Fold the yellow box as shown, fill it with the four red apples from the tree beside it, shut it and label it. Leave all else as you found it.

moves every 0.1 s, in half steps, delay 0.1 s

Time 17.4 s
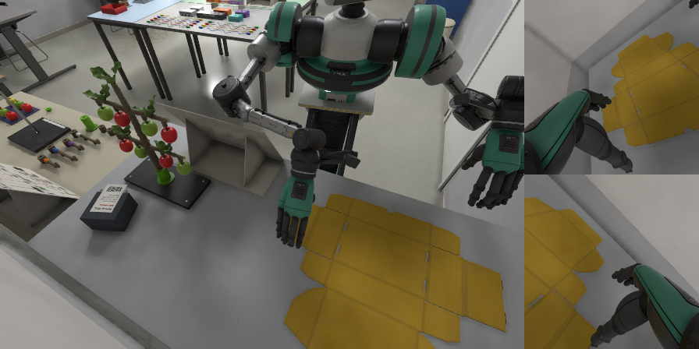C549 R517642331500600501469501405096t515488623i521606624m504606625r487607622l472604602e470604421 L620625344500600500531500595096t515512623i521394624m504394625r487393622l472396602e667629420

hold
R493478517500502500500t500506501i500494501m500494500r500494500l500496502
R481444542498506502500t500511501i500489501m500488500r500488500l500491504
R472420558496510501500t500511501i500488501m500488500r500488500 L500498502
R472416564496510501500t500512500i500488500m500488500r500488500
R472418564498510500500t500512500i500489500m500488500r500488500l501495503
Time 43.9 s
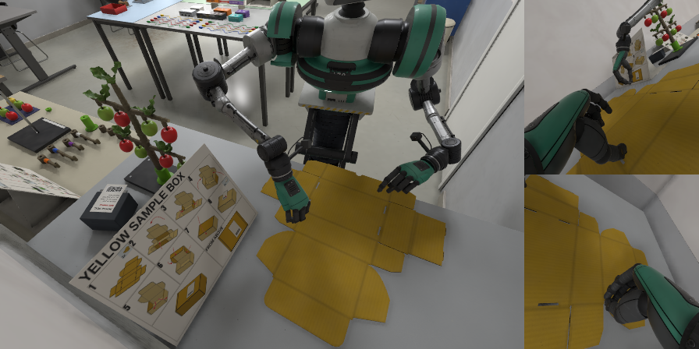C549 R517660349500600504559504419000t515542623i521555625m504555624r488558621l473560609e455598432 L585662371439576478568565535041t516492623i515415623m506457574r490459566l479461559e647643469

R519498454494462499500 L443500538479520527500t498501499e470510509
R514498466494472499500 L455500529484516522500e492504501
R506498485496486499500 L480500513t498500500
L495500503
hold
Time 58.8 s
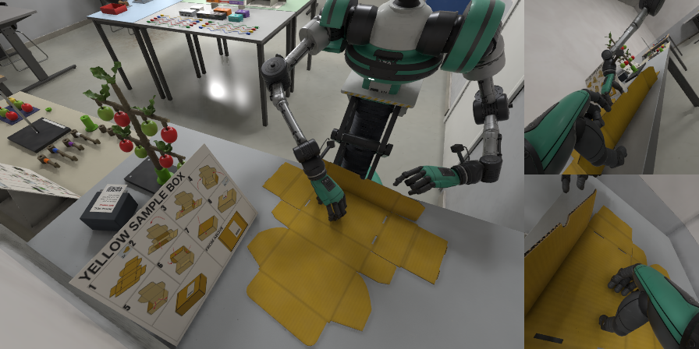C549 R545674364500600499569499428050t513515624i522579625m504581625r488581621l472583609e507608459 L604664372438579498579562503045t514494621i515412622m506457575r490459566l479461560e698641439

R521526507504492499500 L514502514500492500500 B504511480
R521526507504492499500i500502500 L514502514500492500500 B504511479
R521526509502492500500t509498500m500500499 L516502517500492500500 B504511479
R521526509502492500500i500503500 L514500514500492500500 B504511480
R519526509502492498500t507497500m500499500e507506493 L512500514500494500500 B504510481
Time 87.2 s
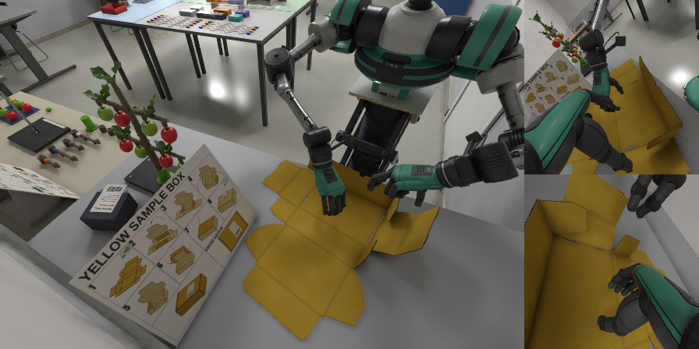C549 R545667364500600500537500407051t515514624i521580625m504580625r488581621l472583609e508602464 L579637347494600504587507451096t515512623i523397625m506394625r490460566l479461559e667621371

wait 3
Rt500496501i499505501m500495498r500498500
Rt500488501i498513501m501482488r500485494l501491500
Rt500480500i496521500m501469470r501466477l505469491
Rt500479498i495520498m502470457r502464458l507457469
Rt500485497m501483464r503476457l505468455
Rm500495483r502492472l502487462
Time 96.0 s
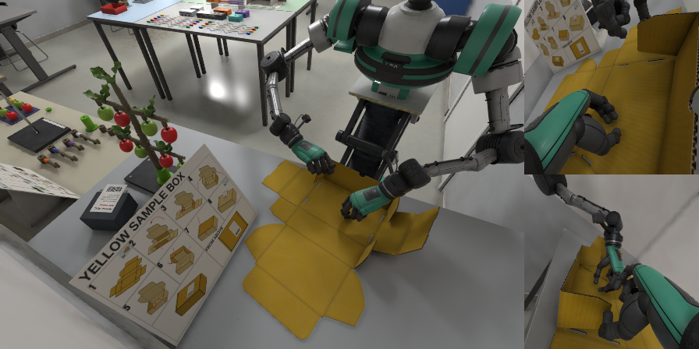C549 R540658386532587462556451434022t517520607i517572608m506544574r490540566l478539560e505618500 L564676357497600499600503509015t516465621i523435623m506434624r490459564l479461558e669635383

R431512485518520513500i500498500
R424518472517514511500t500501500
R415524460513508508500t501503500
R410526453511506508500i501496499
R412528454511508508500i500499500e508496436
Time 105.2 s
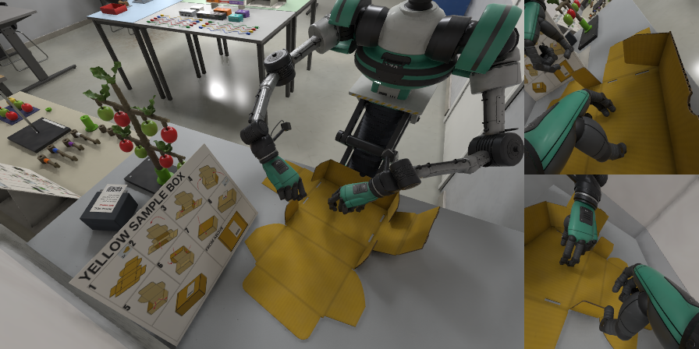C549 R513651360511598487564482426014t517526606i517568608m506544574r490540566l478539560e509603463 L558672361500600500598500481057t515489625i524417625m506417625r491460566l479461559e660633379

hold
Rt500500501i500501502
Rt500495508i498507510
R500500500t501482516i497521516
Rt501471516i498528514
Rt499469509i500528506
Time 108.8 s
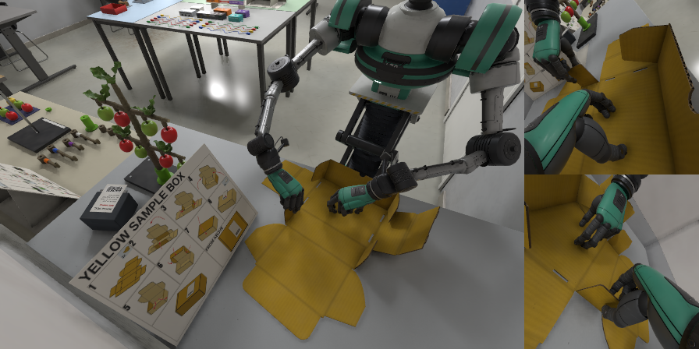C549 R512664358496596473579486440006t515532624i515564625m507544574r490540566l479539559e512609462 L557676361500600500598500481057t515491624i524417625m506421625r490460561l479461555e659634380

Rt500504500i501495500 Lt500495500i500501500
Rt500504500i501495500 Lt500496500r500499501l500499501
Rt500505500i501495500 Lm500499501r500500502l500500502
Rt500505500i500495500
Rt500500499i500495500 Lr500501502
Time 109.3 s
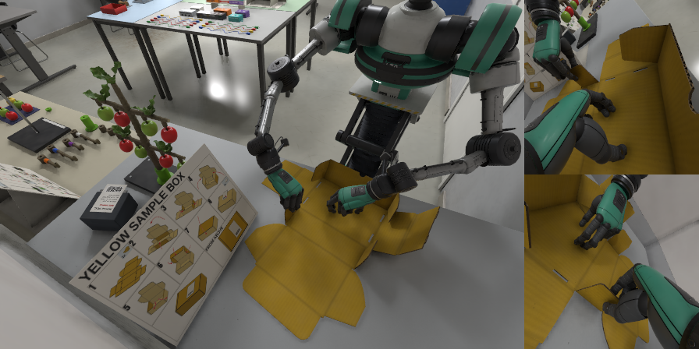C549 R512664358496596472579486440000t515538625i516557626m506544574r490540566l479539559e512609462 L557676361500600500598500481058t515492624i524417625m506419625r490459562l478460556e659634380

Rt500499500i500495500 Ll500500501
Rt502516494i503486494m500500499r500500499 Lt500497501
R499504496t504533485i506473485m500500497r500500497l500500498 Lr500500501l501500501
Rt507545473i509463473l501500497 Lt500497500
R501502496t506542474m500500497r500500497 Lt500495500
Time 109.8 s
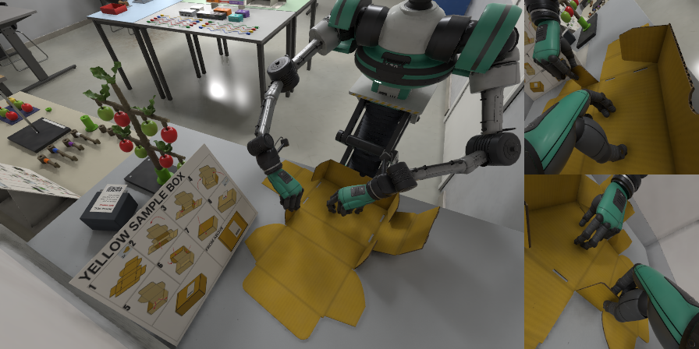C549 R512664358496596472579486440000t515541624i517553625m506544572r490540564l479539558e512609462 L557676361500600499598500481058t515492624i524418625m506419625r490460564l479460557e659634380

Rt506540475m500500497r500500497l501501497 Lt500493500i500502501m500500501r500500499
R501502496m500500497r500500497 Lt500494500i500501500l500500499
Rm500500497r500500497l500500498e496492499 Lm500499500
R501502496m500500497r500500497l500500498 Lt500495500
Lt500496500
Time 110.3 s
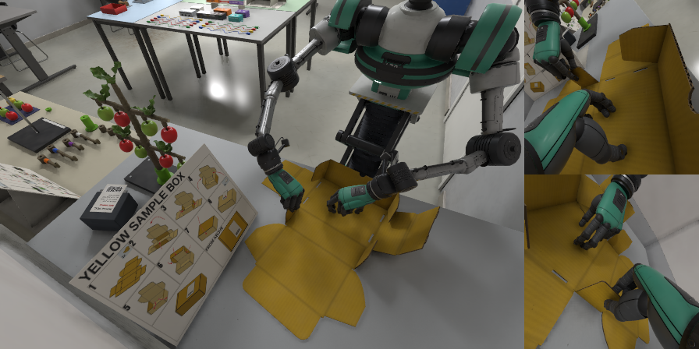C549 R513665357496596473579487440000t515543624i516553625m507544567r491540559l479540554e512608462 L557676361500600499598500481058t515492624i524417625m506419624r490460563l479460557e659634380

Ri509461473m500500497r500501498l500501498 Li500501501
Lm500499501l500500501
Li500500501r500500501
Rm500501498r499501499l500501499
hold
hold
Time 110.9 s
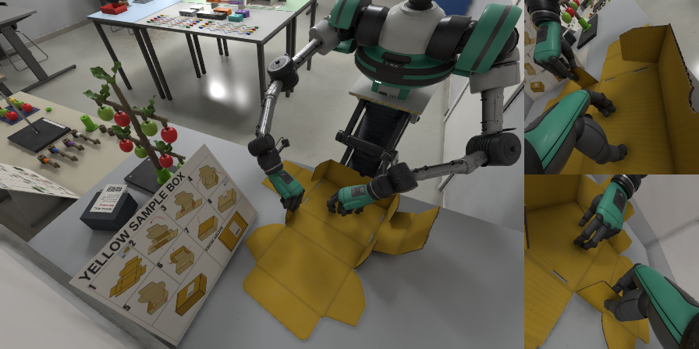C549 R513665357496596473579486440000t515543623i516553625m507544564r490541557l478541552e512608462 L557676361499600500598501481058t515492624i524418625m506419625r490460564l478460558e659634380

Rt506539476r500502499
R500502498 Lr500500501
hold
hold
R509492509493500505500 Ll500500501
R519482521486500510500
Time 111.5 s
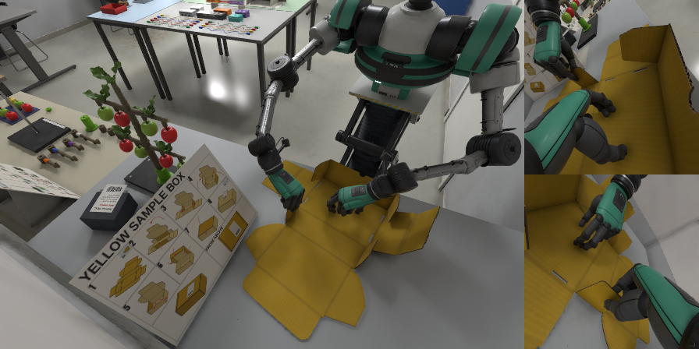C549 R513664358495596472579487440000t515543624i516553625m507545563r490543556l478542551e512608462 L557676361499600500598501481058t515492624i524418625m506419625r490460565l478460558e659634380

R525482532484500512500
R529490535484498512500
R532498538486498512500
R536504540486498510500
R536512540486498510500t509538477
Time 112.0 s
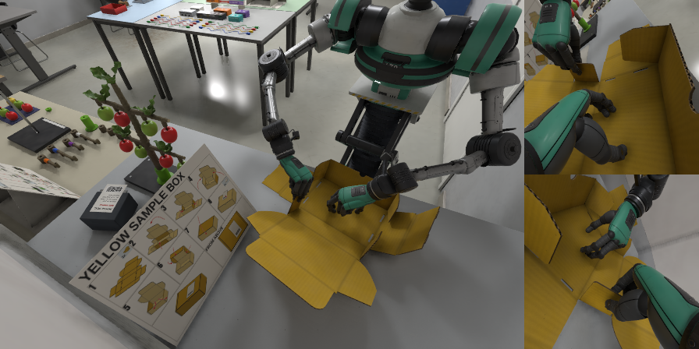C549 R519660365483589458580488442000t513544623i516554625m507545563r490543556l478542551e504609478 L557676361499600500598501481058t515492624i524418625m506419625r490460565l478460559e659634380

R534518540488498510500
R534524540488498510500
R532530538488498510500t510536478i510459472e493502541
R529530531488498510500
R523528524491498509500
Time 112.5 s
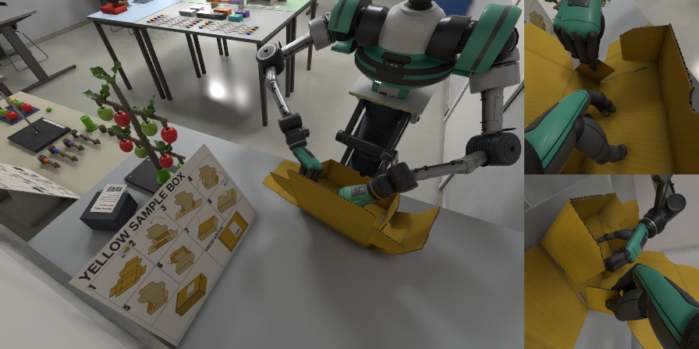C549 R527663375474580446582488443000t513544623i516555626m507545563r490543556l478542551e501609492 L557676361499600500598501481058t515492624i524418625m506419625r490460565l478460559e659634380

R514520514
hold
hold
L504486501t500497500m500498500
L506444501t500500501i500496501m500495501
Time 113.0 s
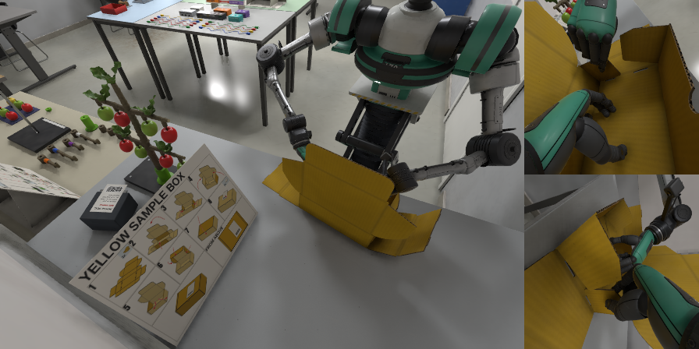C549 R528665377471577442582489444000t513544623i516555626m507545563r490543556l478542551e502611495 L557676361499600500598501481058t515491624i524417625m506418625r490460565l478460559e659634380

R502506500 L511416496500490500500t500508501i500491500m500490500r500500501
L524420492500478500500t500512500i500488499m500488500l501500501
L530428489500468500500t500510500m500490500
L534434487500466500500i500495500
L547438485502474502500m500498500
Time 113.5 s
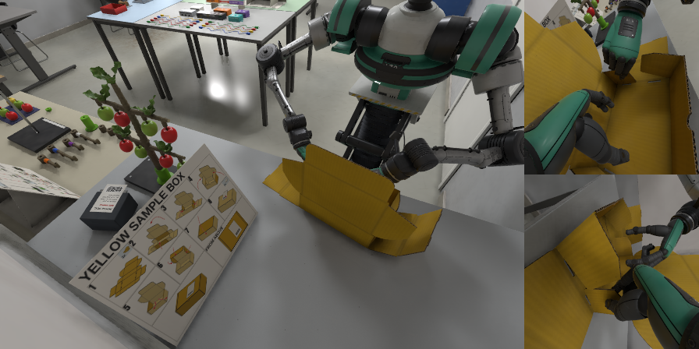C549 R529665377472577442582489444000t514544623i516555626m507545563r490543556l478542551e502611496 L563654359499600500600501502082t515502624i524405625m506404626r490460566l479460559e666629377

L561442483501486506500
L576442482500496510500
L584444481500502512500
L588444480500506514500
L589450478500506512500
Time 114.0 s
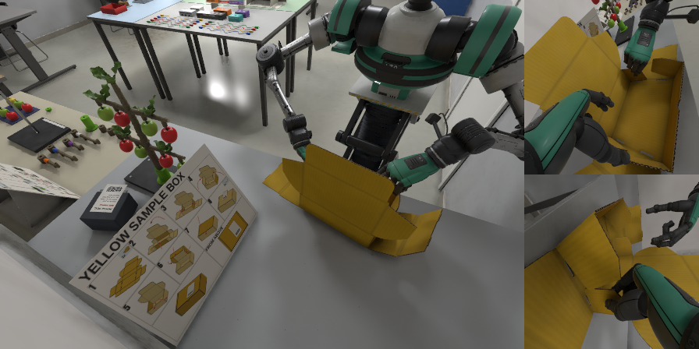C549 R529665377472577442582489444000t514544623i516555626m507545563r490543556l478542551e502611496 L581640355491600499599509507083t515502625i524404626m506404625r490460566l479460559e682624377

L585476465500506510500
L580504454501506506500
Rt510536478i510459471 L580520446499506504500
L578524446499506504500
L578524446501506504500
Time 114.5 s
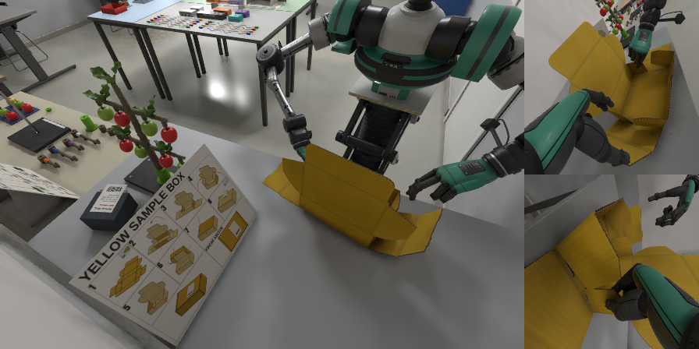C549 R529665377472577442582489444000t514544623i516555626m507545563r490543556l478542551e502611496 L603638343483599499598517502083t515502625i524404626m506404625r490460566l479460559e702615384

L580522446502504502500
L580522446500504502500
L573528451499504504500
L538556476
L500582502
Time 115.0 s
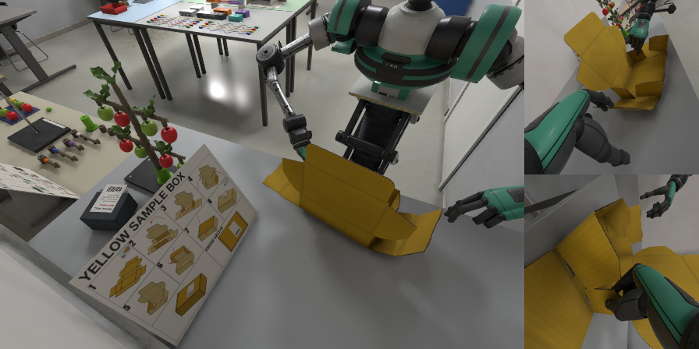C549 R529665377472577442582489444000t514544623i516555625m507545563r490543556l478542551e502611496 L623645330478598500598522499083t515502625i524404626m506404625r490460566l479460559e706617390

L475564518500502498500
L468530523
L479508517
Rt511535479 L493502507
hold
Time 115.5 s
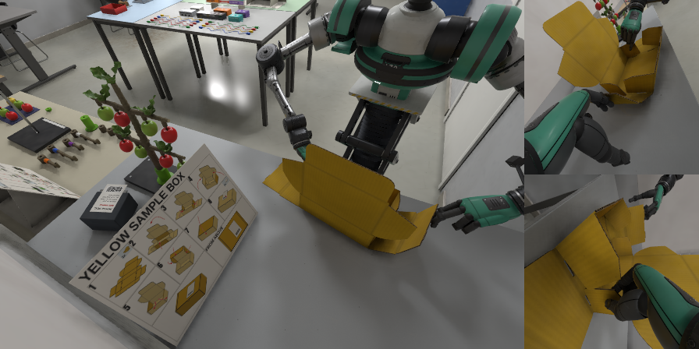C549 R529665377472577442582489444000t514544623i516555625m507545563r490543556l478542551e502611496 L618656334479598501598521498083t515502625i524404626m506404625r490460566l479460559e704622393

hold
L490502515500492514500
L481504531500486528500
L477506541499484534500
L475504541496484536500
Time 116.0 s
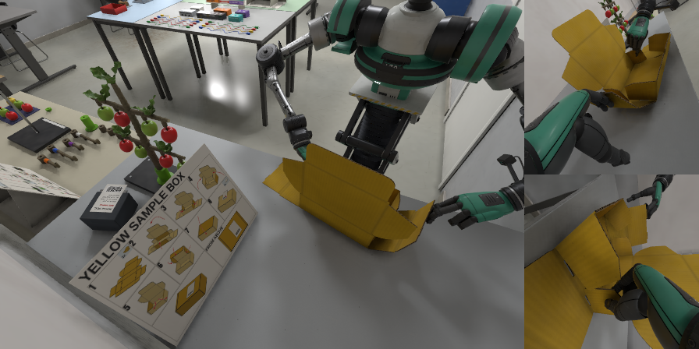C549 R529665377472577442582489444000t514544623i516555625m507545563r490543556l478542551e502611496 L615656338466594498594534504083t515502625i524404626m506404625r490460566l479460559e705626399

L470504548497484532500
L461504557498482528500
L453504563496478526500
L449506567494478523500i500499499
L447508568495476517500
